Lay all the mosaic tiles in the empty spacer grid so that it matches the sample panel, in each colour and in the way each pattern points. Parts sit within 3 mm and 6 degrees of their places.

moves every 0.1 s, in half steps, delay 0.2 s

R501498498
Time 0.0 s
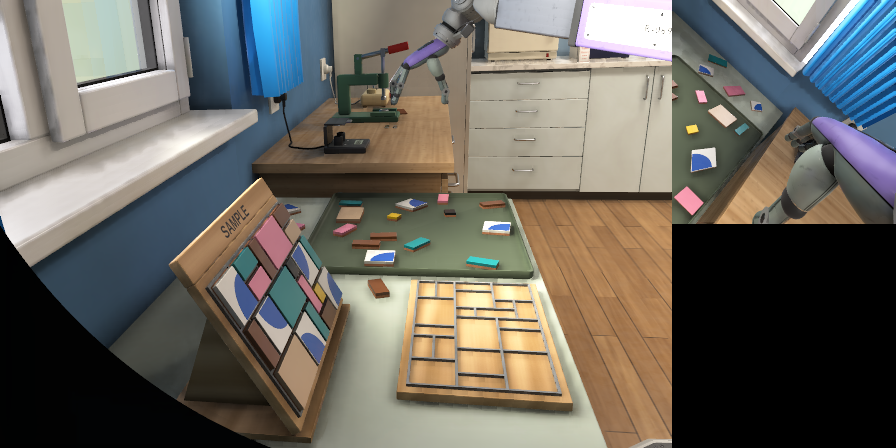C520 R547553595500600500400500506093t515490622i521603619m504605623r487605619l472601598e590506578

hold
Ri501500500r500493502l500498501
Ri502500500m501500500r500464501l501481507
Rm502500500r501442485l504457503
Rm502500500r503440464l509440482
Ri501500500r504463462l509452467
Rr503485473
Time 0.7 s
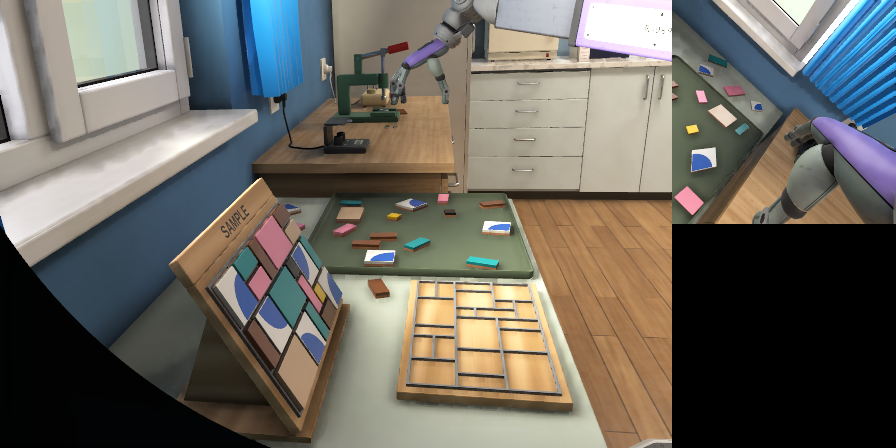C520 R547553595500600500400500506093t515490622i523603619m505605623r487570620l473581605e590506578

Rr501496488l502495487
Rr500498494l502499494
R498496499500504500500t500504500i500497501m500496500r500499497
R493490495500510500500t500507500i500494502m500493500l501499498
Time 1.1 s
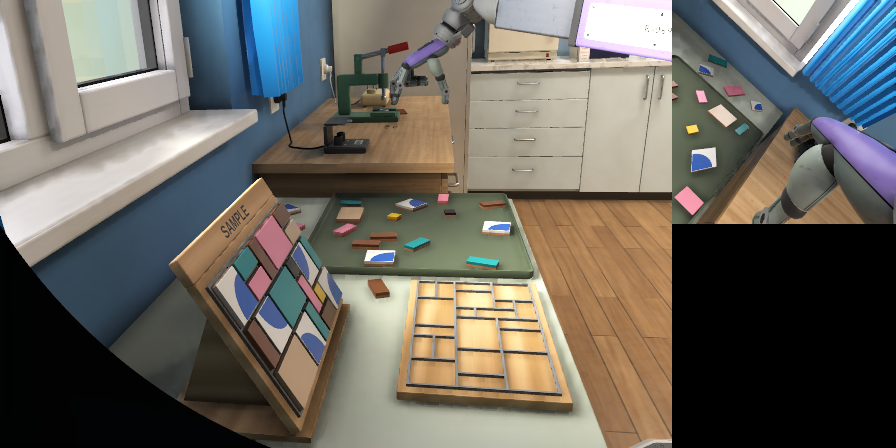C520 R547553595500600500400500506093t515490622i524603619m506605623r491532581l481533574e590506578

R484494491500520500500t500510500i500491503m500490500
R473506486500530500500t500511500i500492502m500489500
R463522479500542500500t500511500i500491502m500489500
R456534476502552501500t500511500i500491501m500489500
